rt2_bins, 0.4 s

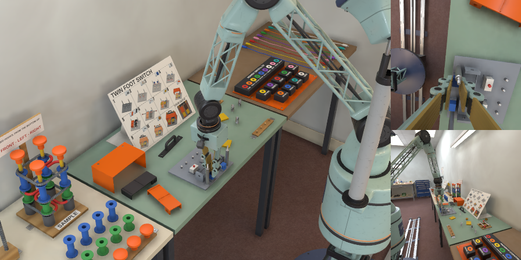R 537 256 66, 0 -13 -99, 100 -2 0, 17. Base. Camera -326 1623 1443, 46 -66 -59, -82 -57 1

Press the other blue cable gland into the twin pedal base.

0 127 124 122 147 129 130 255 128 128 128
